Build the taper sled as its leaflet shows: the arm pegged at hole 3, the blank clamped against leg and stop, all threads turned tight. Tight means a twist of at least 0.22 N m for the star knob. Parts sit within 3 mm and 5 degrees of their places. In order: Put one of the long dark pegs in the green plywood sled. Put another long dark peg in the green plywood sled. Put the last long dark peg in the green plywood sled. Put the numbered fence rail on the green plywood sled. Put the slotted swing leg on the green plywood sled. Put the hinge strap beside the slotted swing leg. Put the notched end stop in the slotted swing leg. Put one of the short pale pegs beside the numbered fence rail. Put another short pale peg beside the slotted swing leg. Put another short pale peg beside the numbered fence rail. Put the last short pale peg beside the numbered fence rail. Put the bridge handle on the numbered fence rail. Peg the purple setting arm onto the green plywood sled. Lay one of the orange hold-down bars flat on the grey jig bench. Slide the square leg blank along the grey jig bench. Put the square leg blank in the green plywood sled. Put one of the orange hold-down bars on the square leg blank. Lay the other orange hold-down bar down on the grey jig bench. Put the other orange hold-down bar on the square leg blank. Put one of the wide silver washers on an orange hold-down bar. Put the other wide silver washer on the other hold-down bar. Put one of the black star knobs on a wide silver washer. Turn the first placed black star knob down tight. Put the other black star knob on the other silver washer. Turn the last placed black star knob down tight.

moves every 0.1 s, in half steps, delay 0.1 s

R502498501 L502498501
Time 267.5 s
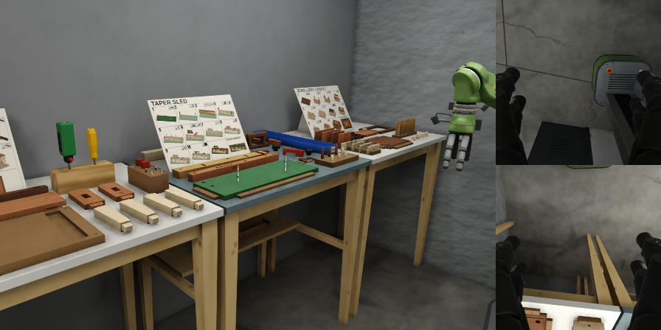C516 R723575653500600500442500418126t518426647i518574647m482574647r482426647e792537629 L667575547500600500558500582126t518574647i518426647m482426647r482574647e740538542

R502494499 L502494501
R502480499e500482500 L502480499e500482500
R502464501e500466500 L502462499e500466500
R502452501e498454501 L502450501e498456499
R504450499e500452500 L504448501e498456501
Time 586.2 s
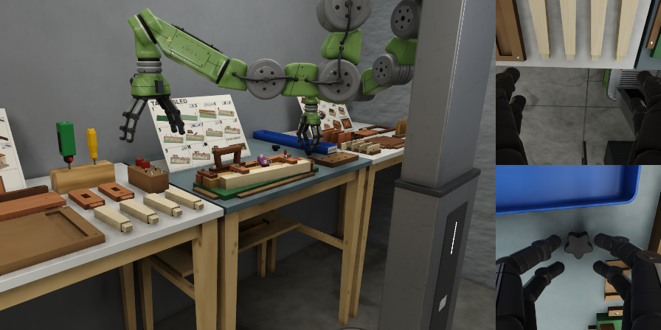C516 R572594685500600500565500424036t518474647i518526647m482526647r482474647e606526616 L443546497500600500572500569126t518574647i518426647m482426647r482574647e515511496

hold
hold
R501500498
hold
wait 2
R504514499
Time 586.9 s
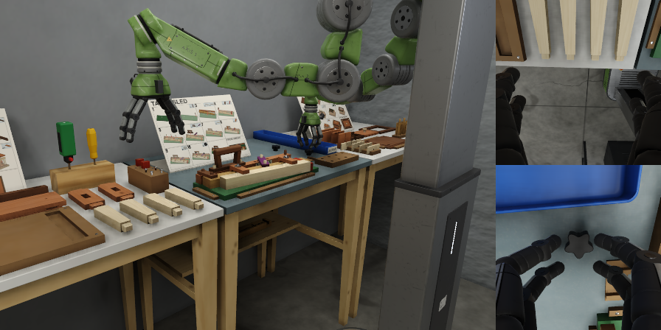C516 R572594685500600500565500424036t518474647i518526647m482526647r482474647e606526615 L443546497500600500572500569126t518574647i518426647m482426647r482574647e515511496

R504528501
R504530501
R502524499
R502516499
hold
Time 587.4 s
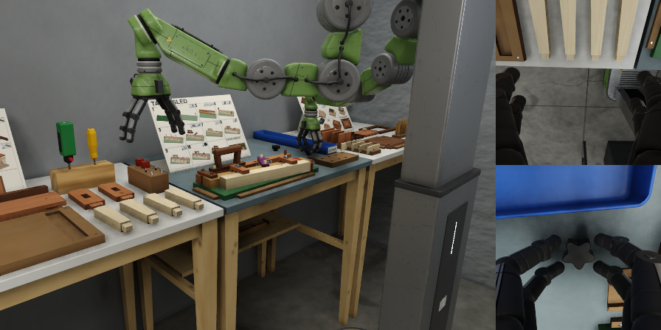C516 R572600685500600500565500424036t518474647i518526647m482526647r482474647e606526616 L443546497500600500572500569126t518574647i518426647m482426647r482574647e515511496

hold
hold
Rt500504500i500497500m500497500r500503500
Rt500509500i500491500m500491500r500509500
Rt500513500i500488500m500488500r500513500
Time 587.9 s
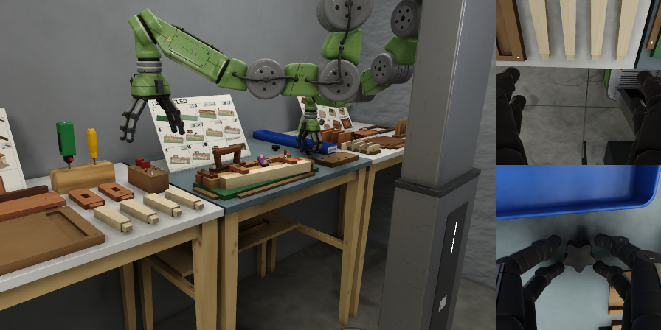C516 R572601685500600500565500424035t518474647i518525647m482526647r482475647e606527616 L443546497500600500572500569126t518574647i518426647m482426647r482574647e515511496

Rt500512500i500488500m500487500r500512500
Rt500504498i500495498m500496498r500504498
Rt500506496i500489495m500493496r500506496
Rt500509495i500485493m500492495r500508495
Rt500507497i500488495m500495498r500505498
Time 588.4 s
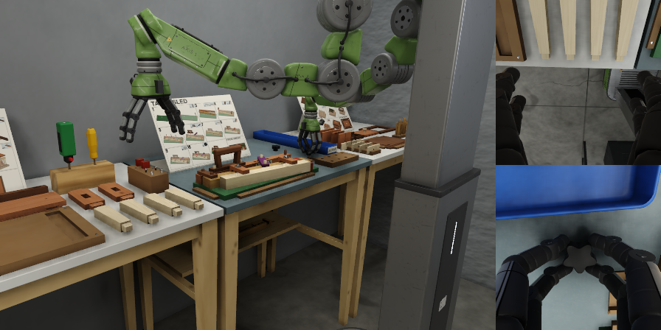C516 R572601685500600500565500424020t518483647i518519647m482515646r482485646e606527616 L443546497500600500572500569126t518574647i518426647m482426647r482574647e515511496

Rt500508497m500498499r500502499
Rr500502500
hold
R502494499
R502480499
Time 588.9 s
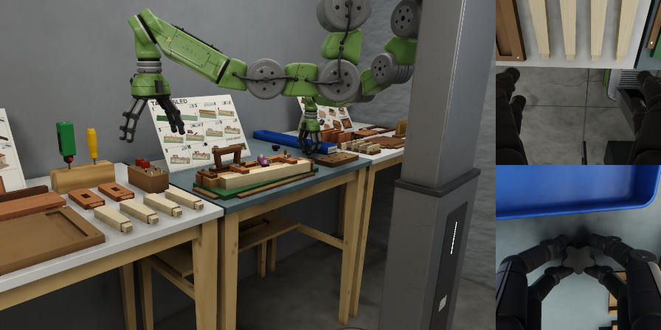C516 R572601685500600500565500424019t518483646i518518646m482513645r482487645e606527616 L443546497500600500572500569126t518574647i518426647m482426647r482574647e515511496

R500468494500498500500
R492466469500488500500t500509497i500488496m500497499r500503499
R481470441500474500500t500509496i500487495m500496499r500504498
R473474420498464499500t500510496i500485494m500494498r500505498
R468476408498458499500t500511496r500506498
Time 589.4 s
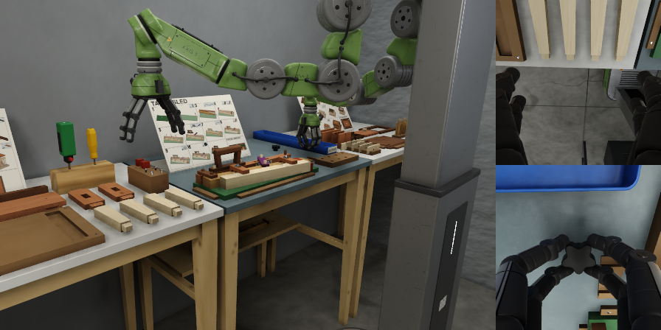C516 R570594679500600501572501431019t519483646i518518646m482513645r482487645e606529610 L443546497500600500572500569126t518574647i518426647m482426647r482574647e515511496

R465478403498456499500i500484494
R465480403498456499500
R465480403498454499500
R465480403498454499500
R467480403498456499500
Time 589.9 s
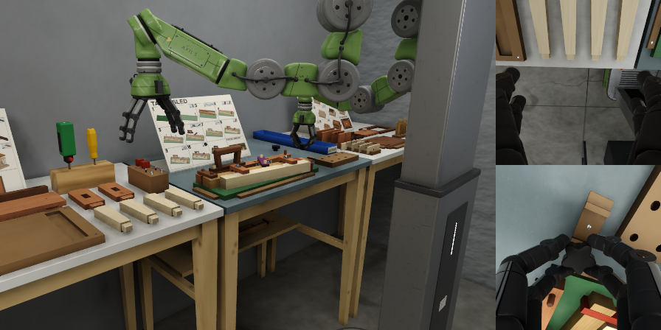C516 R560588653500600501594500466018t519483646i518518646m482513645r482488645e608533592 L443546497500600500572500569126t518574647i518426647m482426647r482574647e515511496

R467478403498456499500
R465478403498456499500
R465480403498454499500
R465480403496454499500
R467478405496456499500
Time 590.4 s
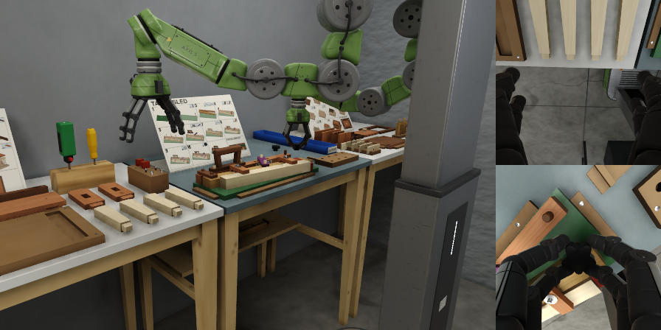C516 R551583629500600501600500502018t519483646i518518646m482513645r482488645e610533580 L443546497500600500572500569126t518574647i518426647m482426647r482574647e515511496

R468478408498456501500
R470484415498460501500
R480498438498472499500t499511495i501484493m501495498r501505498e498486485 Le498502499
R491512464498484499500e500494492
R498512487e501502496
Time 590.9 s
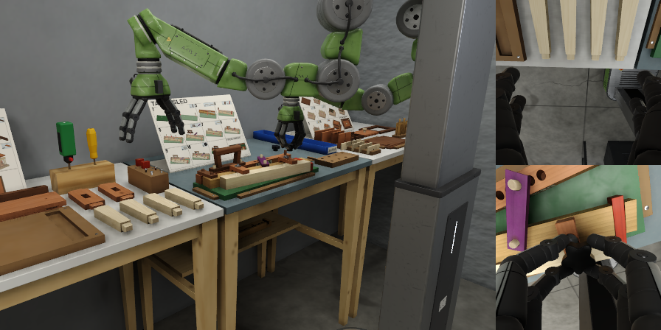C516 R542578604501600501591499542018t519483646i518518646m482513645r482488645e611530573 L443546497500600500572500569126t518574647i518426647m482426647r482574647e515511496

Rt500510496i501485494m501495499r501504499e500504500
R502498501
hold
hold
R499500502t499511496i501484494m501495498r501505498
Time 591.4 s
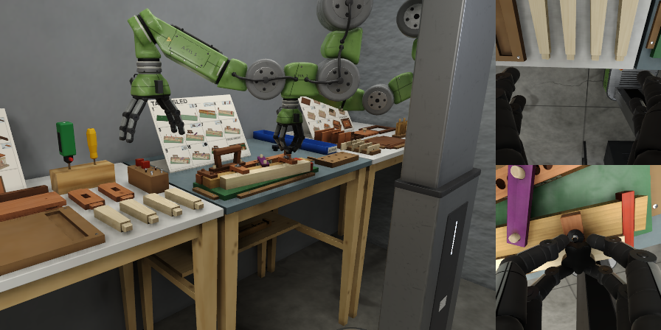C516 R541580602500600500589500545018t519483646i518517646m482513645r482487645e611531573 L443546497500600500572500569126t518574647i518426647m482426647r482574647e515511496

R496500505
R493500509
R493500509i501484494m501496499r501505499
R496500507i501484494m501496499r501505499
R499502504i501484494m501496499r501504499
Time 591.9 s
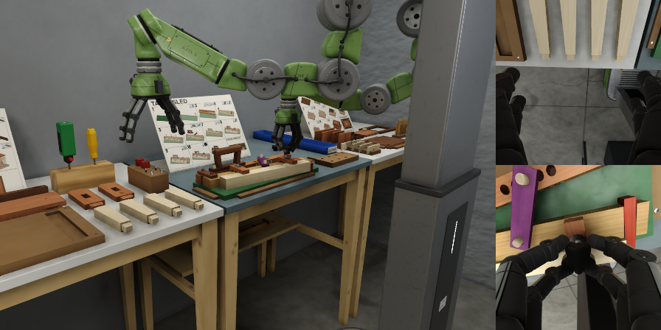C516 R539580604501600500589500545018t518483646i518517646m482513645r482487645e609530574 L443546497500600500572500569126t518574647i518426647m482426647r482574647e515511496

R504506501i501485494m501495498r501504498
R504508499
R502508499i501484494m501495498r501504498
R502508499
R502506501
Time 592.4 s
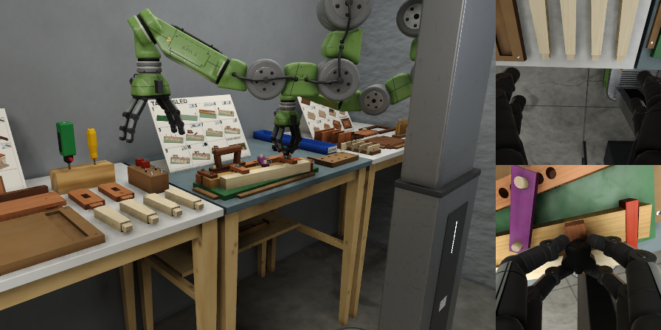C516 R539582604500600500590500545018t518483646i518517646m482513645r482488645e608531574 L443546497500600500572500569126t518574647i518426647m482426647r482574647e515511496

Ri501485494m501496499r501504499
R504498499i501485494m501496499r501504499
Ri501485494m501496499r501504499
R502500501i501484494m501495499r501504499
Ri501484494m501495498r501504499
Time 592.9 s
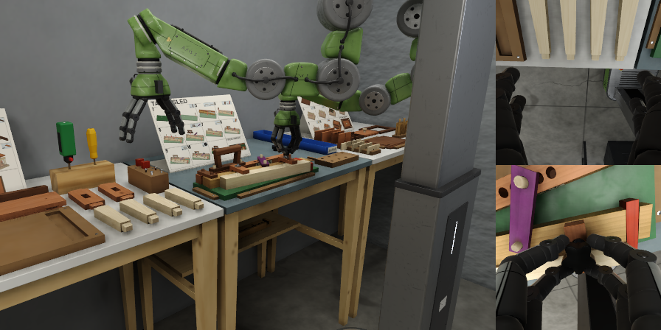C516 R539582604500600500589500545018t518483646i518517646m482513645r482488645e608531574 L443546497500600500572500569126t518574647i518426647m482426647r482574647e515511496

Ri501484494m501495498r501504499
Ri501485494m501495498r501504498
R504498499499522502500t500514494i501481492m501492497r501508497
R504498499499564502500t500515493i501480491m501491496r501509496
R504500499500594500500i501480492m501491496r501509497
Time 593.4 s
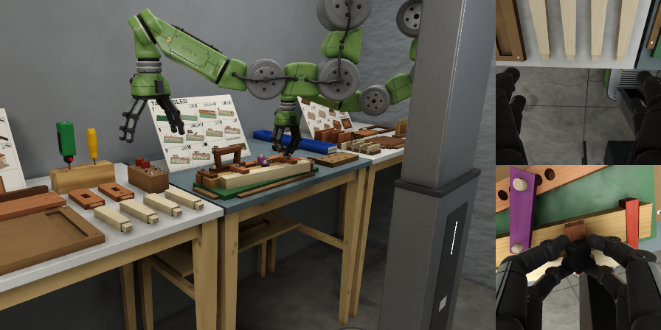C516 R539582604500600500590500543018t518483646i518517646m482513645r482488645e609532574 L443546497500600500572500569126t518574647i518426647m482426647r482574647e515511496

R504500499500602500500i501480492m501491496r501509497
R505498497500604500500i501481492m501491497r501508497
R505498497500604500500t499514494i501480491m501491496r501508496
R505498497500604500500i501481491m501492496r501508496
R503500497500604500500i501480491m501492496r501508496
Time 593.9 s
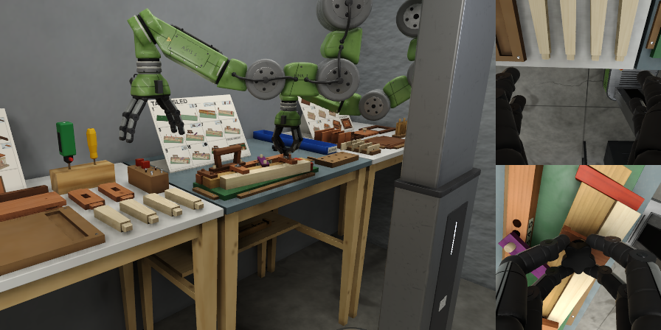C516 R539582604499600500585501447017t519484646i518517646m482512645r482488645e609536574 L443546497500600500572500569126t518574647i518426647m482426647r482574647e515511496

R502500499500604500500i501480491m501492497r501508497
R503498497498602499500i501481492m501492497r501508497
R503498497498602499500i501481492m502492497r502509497
R503500497498604499500i501481492m502493497r502509497
R502500499500604500500t500515494i501483493m502493497r502509497
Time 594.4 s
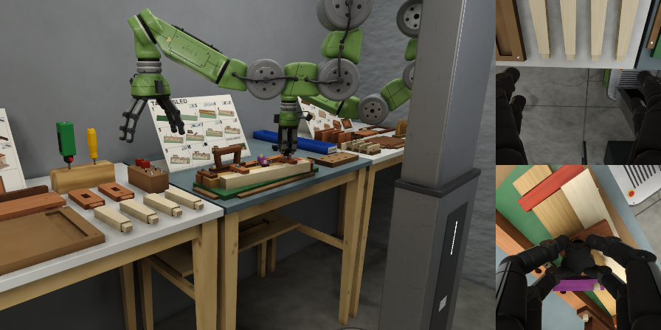C516 R539582604500600500503500400015t518484646i518515645m482512645r482487645e608539574 L443546497500600500572500569126t518574647i518426647m482426647r482574647e515511496

R502498499500602500500t500508497i500488496m500488494r500514494
R502498499500604500500
R501498498500604500500
R501498498500602500500
R502500501500602500500
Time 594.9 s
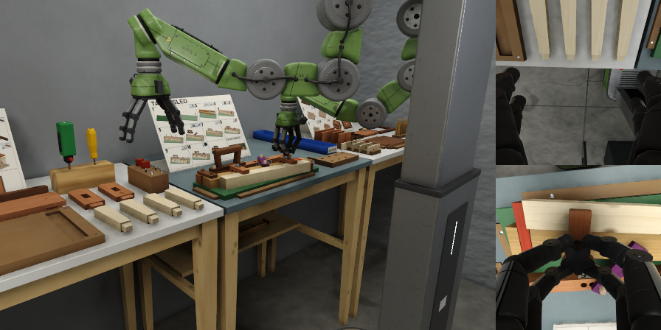C516 R539582604500600500418500443009t519487645i518512645m482511644r482487645e607543574 L443546497500600500572500569126t518574647i518426647m482426647r482574647e515511496

R502500501500604500500
R502498501500604500500
R502496501500602500500e496502501
R502498501500602500500e498498499
R502498499502604501500
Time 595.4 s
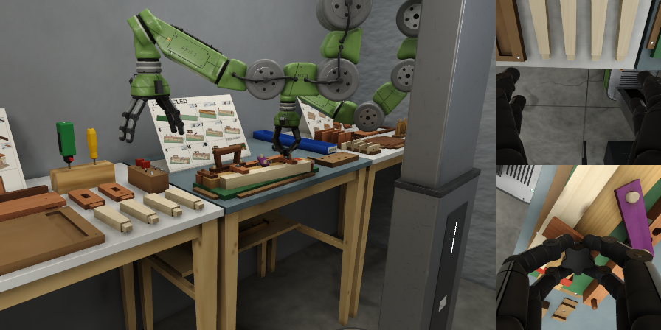C516 R539582604501600499407501537010t520487645i518513645m482511644r482488645e605545575 L443546497500600500572500569126t518574647i518426647m482426647r482574647e515511496

R502496499502604501500
R502498499500580500500
R502498499500538500500
hold
hold
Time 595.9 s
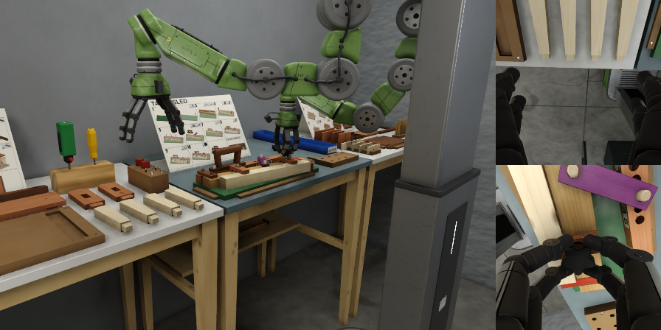C516 R538582604500600499458501591010t520488645i518513645m482511644r482488645e605546575 L443546497500600500572500569126t518574647i518426647m482426647r482574647e515511496

R502498499
hold
R502498499500500500500
hold
Ri500486494
Rt499505498i500490496m500492496r500509496
Rt499497500i500500499m500501500r500499499
Rt499491502i500508502m500510502r500491502
Rt499490502i500509502m500512502r500489502
R502498499t499489502i500510502m500514502r500488502
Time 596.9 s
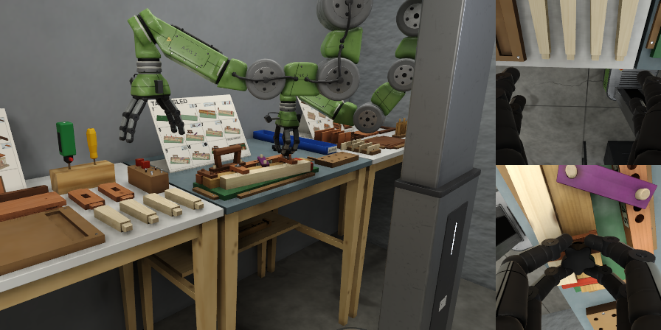C516 R538582604499600499458500591014t520486645i518515645m482512645r482487645e605546575 L443546497500600500572500569126t518574647i518426647m482426647r482574647e515511496

Rt498492501i500505501m500511502r500487502
Rt499498500i500501500r500491501
R502498501t500501500m500499500r500499500
R504484501500488500500r500503500
R508466500500474500500
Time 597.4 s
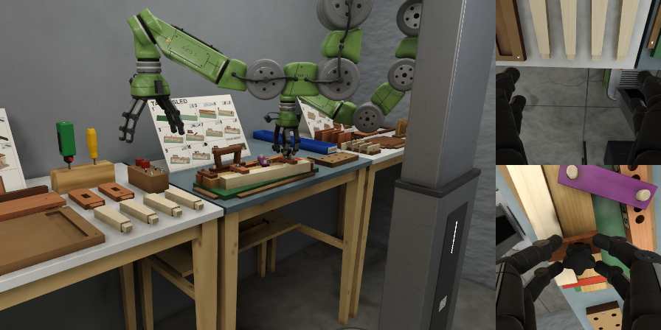C516 R538582604500600499458500591032t518475647i518524647m482526647r482473647e605546575 L443546497500600500572500570126t518574647i518426647m482426647r482574647e515511496

R508470500500444500500t500501500
R504486499500410500500m500499500
R502498501500394500500
R502500501500392500500
R502500501500392500500
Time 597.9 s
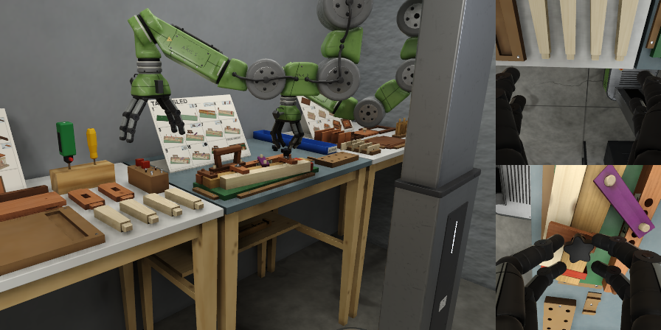C516 R539577604500600499418500557030t519477647i518523647m482523647r482477647e605541575 L443546497500600500572500569126t518574647i518426647m482426647r482574647e515511496

R502498499500392500500
R504498499500392500500
R504498499500392500500
R502500499500392500500
R502500499500392500500
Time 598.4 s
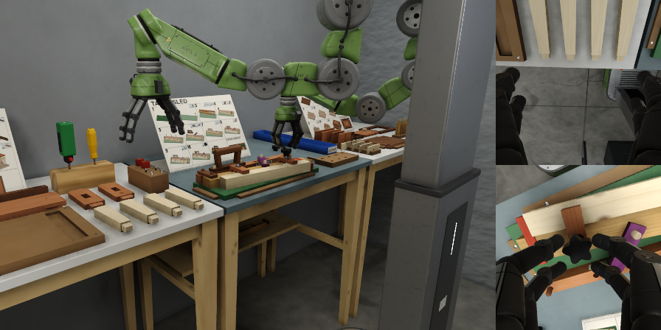C516 R539577604501600500409501459030t519477647i518523647m482523647r482477647e606537575 L443546497500600500572500569126t518574647i518426647m482426647r482574647e515511496

R502498501499392502500
R504498501500392500500
R504498501500392500500
R502500499500392500500
R502500499500390500500
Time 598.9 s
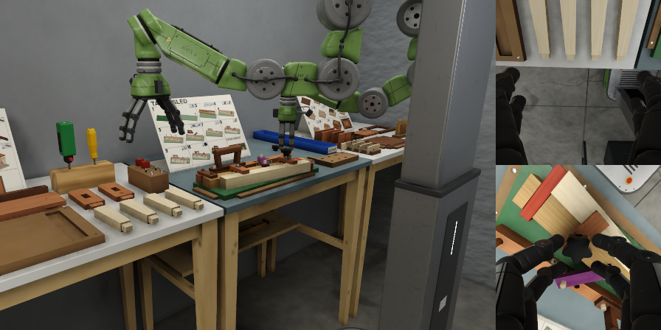C516 R539577604501600500489501401030t519477647i518523647m482523647r482477647e607533574 L443546497500600500572500569126t518574647i518426647m482426647r482574647e515511496

R502498499499392502500
R504498501499392502500
R504498501500392500500
R504498501500392500500
R502498501499392502500
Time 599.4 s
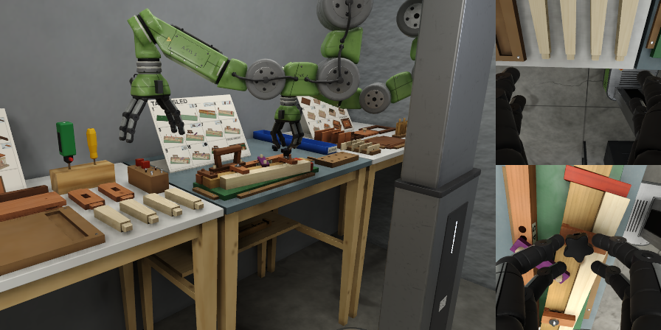C516 R539577604500600500586500449030t519477647i518523647m482523647r482477647e609529574 L443546497500600500572500569126t518574647i518426647m482426647r482574647e515511496

R502500499499390502500
R504500499502390501500
R504498501500392500500
R502498501500392500500
R502498501499392502500
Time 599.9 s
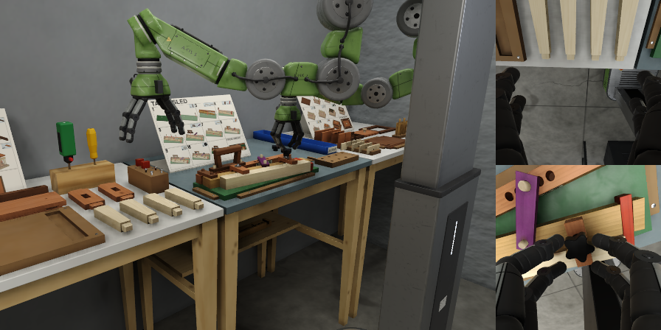C516 R539577604500600500592500539030t519477647i518523647m482523647r482477647e609525573 L443546497500600500572500569126t518574647i518426647m482426647r482574647e515511496

R504500499499394502500
R504514499500416500500e502488501
R502528501500446500500e500498500
R502524501499474502500e500504500
hold
